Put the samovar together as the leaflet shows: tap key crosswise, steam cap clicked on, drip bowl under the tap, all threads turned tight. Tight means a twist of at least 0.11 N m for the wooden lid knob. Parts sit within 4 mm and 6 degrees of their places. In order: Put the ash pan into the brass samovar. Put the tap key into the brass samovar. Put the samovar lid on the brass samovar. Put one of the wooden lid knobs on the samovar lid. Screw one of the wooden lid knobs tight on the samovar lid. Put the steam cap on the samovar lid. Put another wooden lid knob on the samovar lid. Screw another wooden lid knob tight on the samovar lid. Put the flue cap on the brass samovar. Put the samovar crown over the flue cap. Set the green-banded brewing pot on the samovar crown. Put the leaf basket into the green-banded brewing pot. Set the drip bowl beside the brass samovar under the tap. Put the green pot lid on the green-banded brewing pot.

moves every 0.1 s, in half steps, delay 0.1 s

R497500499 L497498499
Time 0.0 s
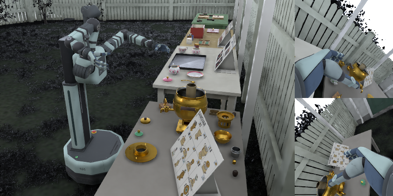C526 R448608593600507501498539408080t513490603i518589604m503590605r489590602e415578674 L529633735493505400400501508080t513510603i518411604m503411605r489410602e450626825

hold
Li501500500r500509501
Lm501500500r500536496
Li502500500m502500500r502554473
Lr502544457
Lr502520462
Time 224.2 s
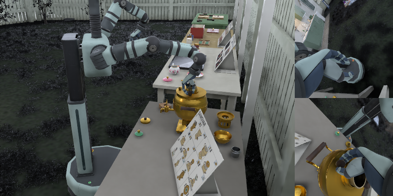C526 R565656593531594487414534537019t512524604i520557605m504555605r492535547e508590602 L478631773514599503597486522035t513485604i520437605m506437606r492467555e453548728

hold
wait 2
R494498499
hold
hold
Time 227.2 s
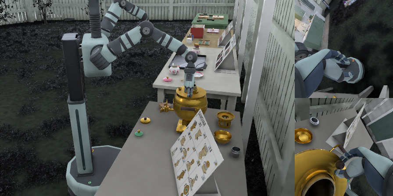C526 R564655592503594534492534406033t512516605i520562606m505562605r492533555e499570607 L478631773514599503597486522035t513485604i520437605m506437606r492467555e453548728

R503498501502396499500
R503498501502396499500e491488501
R501498502503398501500
R499498503503398501500
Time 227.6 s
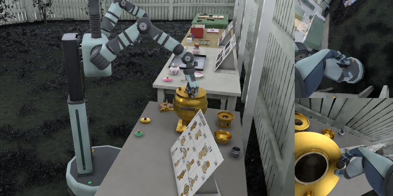C526 R565656592478594526560534428033t512516605i520562606m505562605r492533555e496566607 L478631773514599503597486522035t513485604i520437605m506437606r492467555e453548728

R500498504503396501500
R500500504503396501500
R498500504503396501500
R497498502502406499500
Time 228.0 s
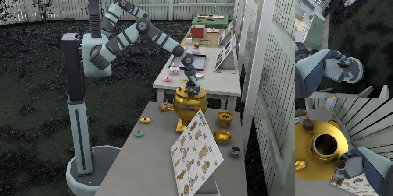C526 R565656592466594503593535490033t512516605i520562606m505562605r492533555e496566604 L478631773514599503597486522035t513485604i520437605m506437606r492467555e453548728

R497498502502426499500
R497500502503452501500
R498500501500478500500
R497498499
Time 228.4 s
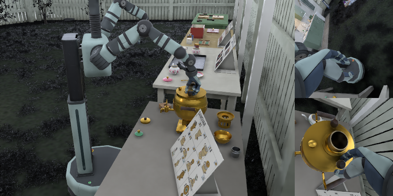C526 R565656592468594487587534535033t512516605i520562606m505562605r492533555e498568600 L478631773514599503597486522035t513485604i520437605m506437606r492467555e453548728

hold
hold
Rt500504500i500496500m500496500
R500498500t500506500i500494500m500495500
Ri500494500m500495500
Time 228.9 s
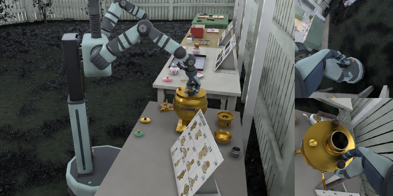C526 R565655592469594487587534535031t512517605i520561606m505562605r492533555e498568600 L478631773514599503597486522035t513485604i520437605m506437606r492467555e453548728

R499498498500504500500t500506500i500499500m500495500
R498498497500524500500t500501499i500498499m500499499
R498498497500550500500t501514496i499492498m500494498r500501499
R498498497500576500500t503525491i498485496m500489495r500500498
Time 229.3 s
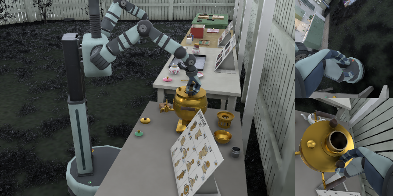C526 R565655592467594489589534529024t512521605i520558606m505558606r492533555e498568600 L478631773514599503597486522035t513485604i520437605m506437606r492467555e453548728

R498498497497594499500r500500497
R497498495497602499500t505524491i498486496m500489496
R497498495497604499500t505526490i498485495r500500498
R495498496497604499500t505524491i498486495r500500498
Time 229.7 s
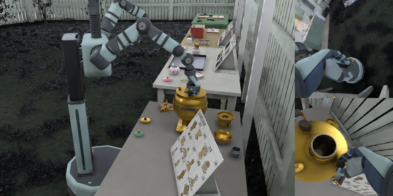C526 R565655592468594512589534468020t511523604i520556606m506556604r492534552e496565604 L478631773514599503597486522035t513485604i520437605m506437606r492467555e453548728

R495498496497604499500t505525490i497485495m499489496r500500498
R495498496497604499500t505524491i497486495m499490496r500500498
R493498497497604499500t505525490i497485495r500500498
R493498497499604498500t505524491i498486495r500501498
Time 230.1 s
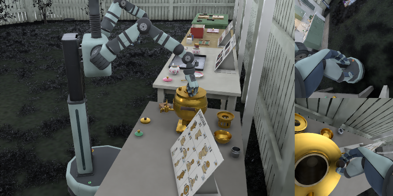C526 R565656592488594532532534412020t511523604i520556605m505555605r492534550e497568607 L478631773514599503597486522035t513485604i520437605m506437606r492467555e453548728

R493498497499604498500
R492498498498604501500
R493498500498604501500
R494498499499604498500t505526489i497484495m500490496r500501499
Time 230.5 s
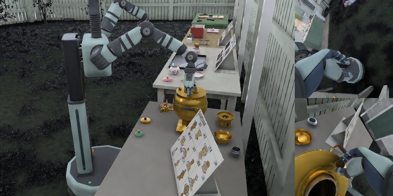C526 R565656592514594531461534414020t512523604i521556605m505555604r492535548e501574607 L478631773514599503597486522035t513485604i520437605m506437606r492467555e453548728

R496498500499604498500t506529487i497482494m499488495
R496498500499604498500t506532485i497481493m499487494
R496498500499604498500r500501500e520544490
R497498502500604500500i497480493m500487495
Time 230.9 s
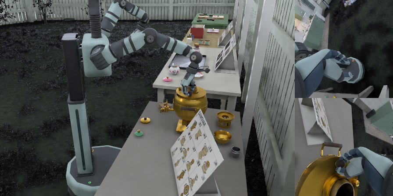C526 R565656593532594512412534467019t512524604i520557605m504555604r492536547e506582604 L478631773514599503597486522035t513485604i520437605m506437606r492467555e453548728

R497498502500600500500t506531486
R497500502497584499500
R497500499497562499500t506527489i497482494m501490496
R497498499500534500500
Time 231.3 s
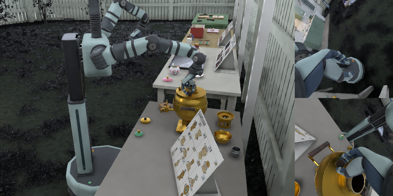C526 R565656593533594491409534525019t512524604i520557605m504555604r492536547e508589603 L478631773514599503597486522035t513485604i520437605m506437606r492467555e453548728

hold
hold
R496498498499500498500t503518494i498487496m500494498
Rt501506498i499496499m500498499
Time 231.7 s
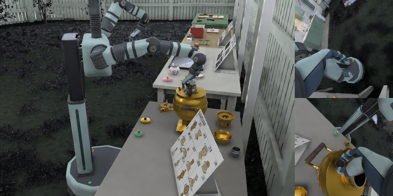C526 R565656593530594486414534539019t513524604i520557606m505555604r492536547e508591602 L478631773514599503597486522035t513485604i520437605m506437606r492467555e453548728

Rt500499500i500501500m500501500
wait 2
Rt501500500i500501500m500501500
Rt500498500i500503500m500503500
Rt500493500i500505500m500506500r500499502
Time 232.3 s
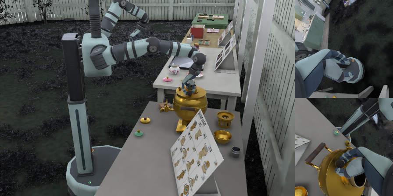C526 R565656593531594486414534539024t513521604i521560606m505557605r492536547e508591602 L478631773514599503597486522035t513485604i520437605m506437606r492467555e453548728

Rt500494500m500507501r500498505
Rt500497500i499501500m500504501r500498506
R496500498500496500500i499499499m500500501
R496500498502476499500m500498500r500500503
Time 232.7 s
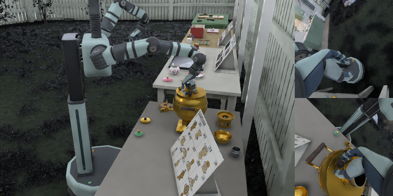C526 R565656592531594486414534538035t513516604i520564606m505564605r492534552e508591602 L478631773514599503597486522035t513485604i520437605m506437606r492467555e453548728

R494498499502450499500i500499500r500500502
R495498496500424500500
R494498494500406500500
R496498493503398501500r500500501
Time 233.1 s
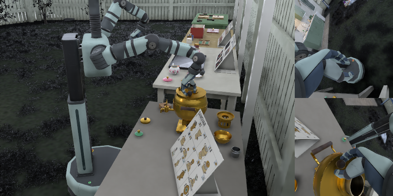C526 R565656592534594503407534489033t513516604i520562606m505562605r492534555e506584604 L478631773514599503597486522035t513485604i520437605m506437606r492467555e453548728

R499498494503396501500
R499500494503396501500
R500500496502396499500
R501498494502396499500
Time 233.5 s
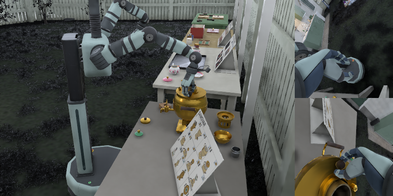C526 R565656592524594525434534433033t513516604i520562606m505562605r492534556e504578605 L478631773514599503597486522035t513485604i520437605m506437606r492467555e453548728

R502498496503396501500
R502498499503396501500
R502498499502396499500e484476512
R503498501502396499500
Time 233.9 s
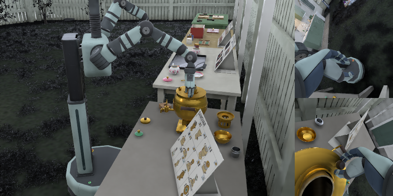C526 R565656592499594534502534406033t513516604i520562606m505562605r492534556e499570607 L478631773514599503597486522035t513485604i520437605m506437606r492467555e453548728

R503498501503396501500
R503498501503396501500
R501500502502396499500
R500500504502396499500
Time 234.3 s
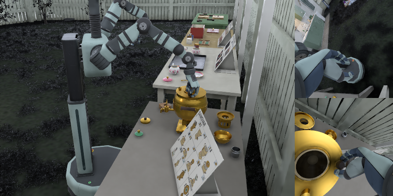C526 R565655592475594524567534435033t513516604i520562606m505562605r492534556e496566607 L478631773514599503597486522035t513485604i520437605m506437606r492467555e453548728

R500498504503396501500
R500498504503396501500
R498500504503398501500
R498498504502414499500
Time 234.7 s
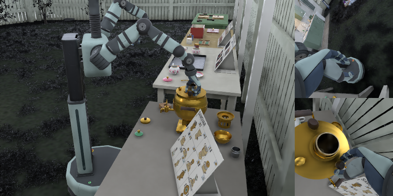C526 R565656593466594499594534501033t513516604i520562606m505562605r492534556e497566603 L478631773514599503597486522035t513485604i520437605m506437606r492467555e453548728

R497498502500436500500
R497498502500466500500
hold
R497500499501498502500
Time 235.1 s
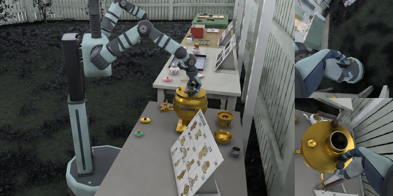C526 R566655593469594486587534537033t513516604i520562606m505562605r492534556e498568600 L478631773514599503597486522035t513485604i520437605m506437606r492467555e453548728

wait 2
R497498499
hold
Rt500503500i500496500m500496500
R494498499t500505500i500494500m500495500
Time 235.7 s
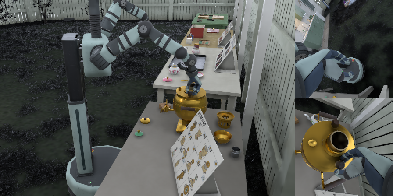C526 R565656593468594486586535537033t513516604i520562606m505562605r492534556e498569599 L478631773514599503597486522035t513485604i520437605m506437606r492467555e453548728

Ri500494500m500495500
Rt500504500i500494500m500495500
R497500499499514498500t500499500i500498500m500499500
R498500497499536498500t501512497i499493498m500494498r500500499
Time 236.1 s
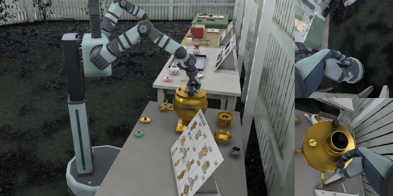C526 R565655592468594486586535537024t513520605i520557606m505557606r492534556e498568599 L478631773514599503597486522035t513485604i520437605m506437606r492467555e453548728

R497498495500562500500t502526491i498487495m500489495r500500497
R497498495500588500500t504534485i498483493m499484492
R499498494497600499500t504532486
R497498495497604499500t505532486i497482494m500484493r500500498
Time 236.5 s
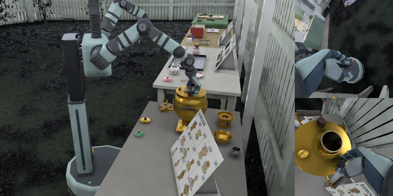C526 R565656592466594505593534488019t512523604i521555605m504555604r492534553e496566603 L478631773514599503597486522035t513485604i520437605m506437606r492467555e453548728

R497496495497604499500r500500498
R495496496497604499500r500500498
R495498496497606499500t505528488i497483494m499486494r500500498
R493498497497606499500t505521493i497487496m499490496r500500498
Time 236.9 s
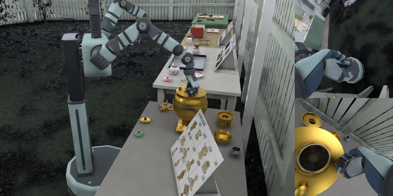C526 R565656592476594525565534432019t511524604i521555605m506555605r492534551e496565606 L478631773514599503597486522035t513485604i520437605m506437606r492467555e453548728

R493498497497604499500t505519493r500500498
R493498497497604499500t505519494i498488496m500491497r500501498
R493498497497604499500t504519494i498488496
R494498499499604498500t504521493i498487496
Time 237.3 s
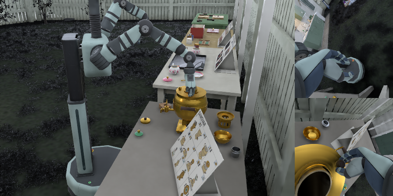C526 R565656592501594534498534406019t513523604i520556606m505555605r492534549e499569607 L478631773514599503597486522035t513485604i520437605m506437606r492467555e453548728

R493500500499606498500t504524491i497486495m500490496r500501499
R493500500498606501500t504527489i497484495m500488495
R496498500498604501500t505529488i497483494m499487494
R496498500499604498500
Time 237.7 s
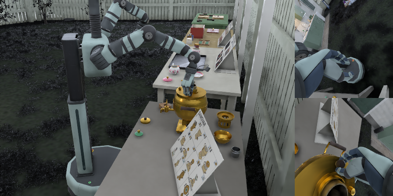C526 R565656592525594523431534436019t512523604i520555605m505554605r492536547e503577606 L478631773514599503597486522035t513485604i520437605m506437606r492467555e453548728

R496498500499604498500e518542487
R497498502499604498500
R497498502497594499500t506527489i498484494m501488495
R497500502500574500500
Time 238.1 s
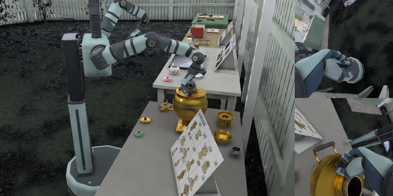C526 R565656593535594499406535503018t512524604i520555605m504554605r492536547e507585603 L478631773514599503597486522035t513485604i520437605m506437606r492467555e453548728

R497500499500548500500
R496498498500522500500t505525490m500489495
hold
Rt505524491i497485495m500490496
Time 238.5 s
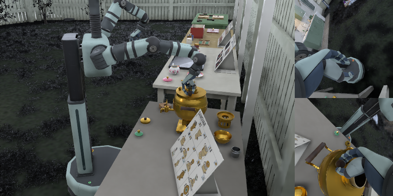C526 R565656593531594486414534539018t512523604i521555605m505554605r492536547e508590602 L478631773514599503597486522035t513485604i520437605m506437606r492467555e453548728

hold
Rt502513497i498493498m500495498
Rt499500500i500499500m500499500
Rt500499500i500501500m499500500
Rm500501500
R496498498t501500500i500501500
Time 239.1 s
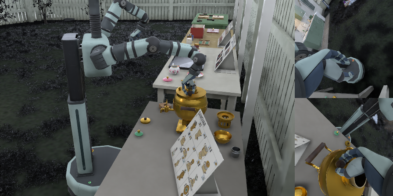C526 R565656592531594486414534539022t512521604i521556606m505556606r492536547e508590601 L478631773514599503597486522035t513485604i520437605m506437606r492467555e453548728

Rt501499500m500501500
Rt501496499i500504499m500504499
Rt501494500i499506499m500506499r500499504
Rt500496500i499505499r500498505
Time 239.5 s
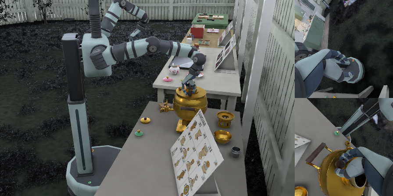C526 R565656592531594486414534539027t513519604i521559605m505559605r492536547e508590601 L478631773514599503597486522035t513485604i520437605m506437606r492467555e453548728

Ri499502500m500502500r500498506
R497500499500486500500r500499504
R496500498500464500500r500500503
R495498496502438499500t500501500i500499500
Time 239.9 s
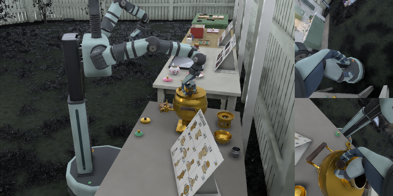C526 R565656592532594488412534532034t513516604i520563605m505563605r492534554e508590602 L478631773514599503597486522035t513485604i520437605m506437606r492467555e453548728

R494498494502414499500
R494498494500400500500r500500501
R497498495501396502500
R499498494503396501500
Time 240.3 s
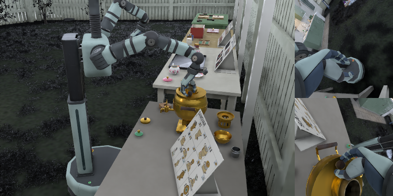C526 R565656592533594510411534471033t513517604i520562605m505562605r492534555e506583604 L478631773514599503597486522035t513485604i520437605m506437606r492467555e453548728

R500498493502398499500
R501498494502398499500
R502498496503396501500
R502498499503396501500
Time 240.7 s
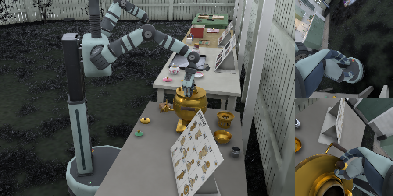C526 R565656592516594530457534417033t513517604i520562605m505562605r492534556e502574606 L478631773514599503597486522035t513485604i520437605m506437606r492467555e453548728

R502498499502396499500
R503498501502396499500
R503498501503396501500e490486506
R503500501503396501500
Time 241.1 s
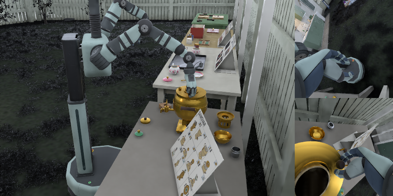C526 R565656592490594532529534410033t513517604i520562605m505562605r492534556e498568607 L478631773514599503597486522035t513485604i520437605m506437606r492467555e453548728

R502498503503396501500
R502498503502396499500
R499498503502396499500
R499498503503396501500
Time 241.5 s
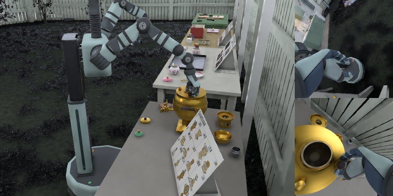C526 R565656592470594515584534457033t513517604i520562605m505562605r492534556e496566607 L478631773514599503597486522035t513485604i520437605m506437606r492467555e453549728

R500498504503396501500
R498500504503406501500
R495500503502426499500
R497498502500452500500
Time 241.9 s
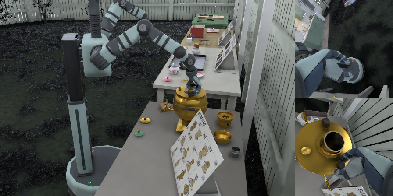C526 R565656593467594492591534523033t513517604i520562605m505562605r492534556e497567602 L478631773514599503597486522035t513485604i520437605m506437606r492467555e453549728

R498498501500478500500
hold
hold
hold
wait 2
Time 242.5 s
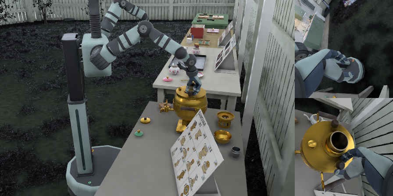C526 R566656593469594486587534537033t513517604i520562605m505562605r492534556e498569600 L478631773514599503597486522035t513485604i520437605m506437606r492467555e453549728

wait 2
R497500499t500502500i500497500m500497500
R496500498t500506500i500494500m500494500
Rt500509500i500496500m500494500
R496500498500504500500t500503500i500496500
R497500499500524500500t500499500i499500500m501500500
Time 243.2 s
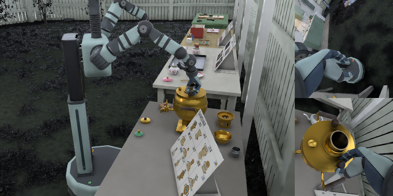C526 R565656592469594487587534536024t513521604i520558605m505558605r492534556e498569600 L478631773514599503597486522035t513485604i520437605m506437606r492467555e453549728

R499498498500548500500t501511497i499494499m500494498r500500499
R498498497497574499500t502524491i498488496m500488495r500500497
R497498495497594499500t504532486i498484494m499484493
R497496495497604499500
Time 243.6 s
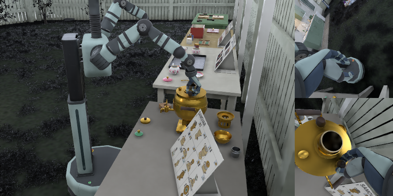C526 R565656592466594501594534497020t512524603i520556605m505556604r492534554e497567602 L478631773514599503597486522035t513485604i520437605m506437606r492467555e453549728

R496496493497604499500t504530487i498484495m499484494r500500498
R496496493497604499500r500500498
R496498493497604499500r500500498
R494498494497604499500r500500498
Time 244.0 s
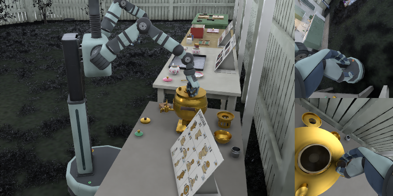C526 R565656593476594525565534432018t513524604i519555605m504555605r492534551e496566606 L478631773514599503597486522035t513485604i520437605m506437606r492467555e453549728

R491498494497606499500
R492498495497606499500r500500498
R492498495499604498500
R493498497499604498500
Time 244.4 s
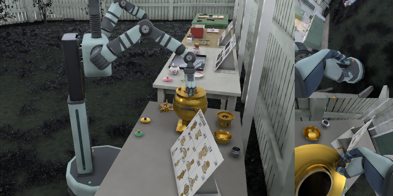C526 R565656592501594534497534406018t513524604i519555605m504555605r492534549e498569608 L478631773514599503597486522035t513485604i520437605m506437606r492467555e453548728

R493498497498604501500t503530487r500501499
R493498500498604501500
R494498501497604499500
R494498501499604498500t503528488i499486495m501486494r500501499
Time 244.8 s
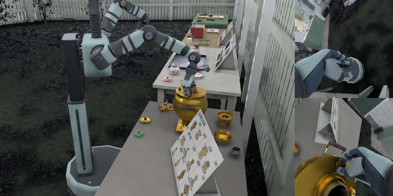C526 R565656592525594523432534435018t512524604i519555605m504555605r492535548e503576606 L478631773514599503597486522035t513485604i520437605m506437606r492467555e453548728

R495498503499604498500
R496498505499604498500e517542489
R498498504498600501500t503527489i498487496m499486494r499501499
R498498504500584500500m499487494
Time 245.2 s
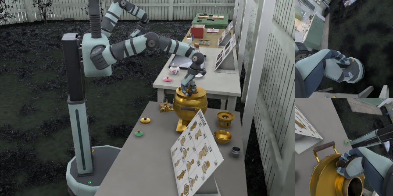C526 R565656592534594496407534511018t512524604i521555605m506556605r492536547e507587603 L478631773514599503597486522035t513485604i520437605m506437606r492467555e453548728

R497500502499562498500t504526490i497488496
R496498500499534498500t504525490
hold
hold
